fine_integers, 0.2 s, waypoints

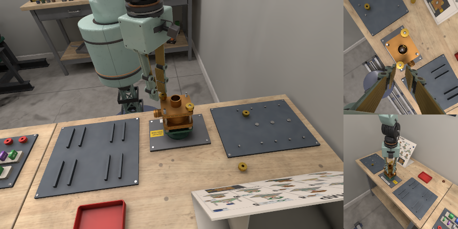R 222 -578 175, 0 0 -100, -65 -76 0, 33. Camera 233 -1087 563, 4 70 -71, 99 -12 -7
22186,-57825,17549,-29399,10950,-26,3271

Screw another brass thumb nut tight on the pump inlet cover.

22611,-58480,17523,-29429,11003,35,3175
